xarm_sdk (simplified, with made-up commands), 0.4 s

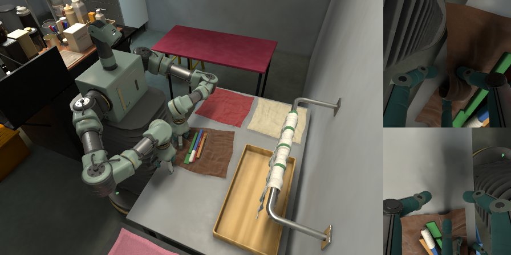R 376 -196 834, 0 0 -100, -76 65 0, 59, tips 0 -38 147, 33 19 147, -33 19 147. L 350 -12 795, -5 0 -100, 50 86 -2, 44, tips 0 27 146, 23 -13 147, -32 -19 146. Base. Camera 775 -720 1769, -31 61 -73, 91 41 -4
right.set_servo_cartesian([376.4, -195.9, 833.9, 179.7, 0.0, -130.4])
right.set_gripper_position(355)
right.move_thumb(0.0, -37.6, 146.8)
right.move_index(32.8, 18.7, 146.7)
right.move_middle(-32.5, 18.8, 146.8)
left.set_servo_cartesian([349.6, -11.8, 795.4, -178.8, -2.4, 149.7])
left.set_gripper_position(265)
left.move_thumb(0.0, 27.0, 146.5)
left.move_index(22.7, -13.2, 146.5)
left.move_middle(-32.0, -19.1, 146.0)
base.move(0.0, 0.0, 0.0)

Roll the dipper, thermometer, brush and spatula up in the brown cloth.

right.set_servo_cartesian([376.6, -196.0, 833.8, 179.7, 0.0, -130.4])
right.move_thumb(0.0, -37.7, 146.8)
right.move_index(32.9, 18.8, 146.6)
right.move_middle(-32.9, 18.6, 146.7)
left.set_servo_cartesian([349.1, -11.6, 793.1, -178.7, -2.7, 149.7])
left.set_gripper_position(193)
left.move_thumb(0.0, 19.6, 146.4)
left.move_index(16.5, -9.3, 146.6)
left.move_middle(-27.2, -15.9, 146.6)
base.move(-0.1, -0.1, 0.0)
